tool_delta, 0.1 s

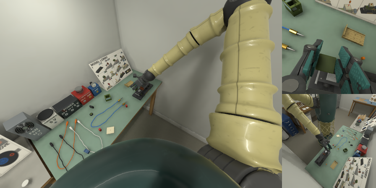R -61 593 622, -53 78 33, 54 1 84, 37. Base. Camera 1488, 0 75 66, 100 0 0

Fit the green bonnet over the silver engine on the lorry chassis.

R489507510497501503490 B500500500
